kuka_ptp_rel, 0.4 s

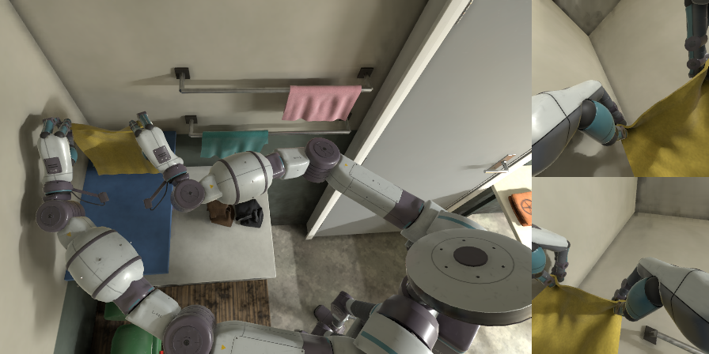R joints 107 -3 -79 68 -25 -83 82, 927 208 1490, 93 -25 -25, 24 -7 97, 0, tips 20 46 154, 33 60 154, 6 62 155. L joints 105 37 -68 40 3 34 80, 1060 348 1486, 79 -55 -26, -21 15 -97, 0, tips 20 -44 154, 27 -63 155, 6 -61 153. Torso joints 525. Base. Camera 329 433 2227, 27 -41 -87, -75 -66 8

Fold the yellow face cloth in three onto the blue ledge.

R: PTP_REL {A1 1.30, A2 0.77, A3 -3.25, A4 -0.53, A5 2.27, A6 -0.04, A7 2.76}
L: PTP_REL {A1 -0.43, A2 -1.52, A3 0.38, A4 -1.96, A5 0.11, A6 0.69, A7 -0.93}
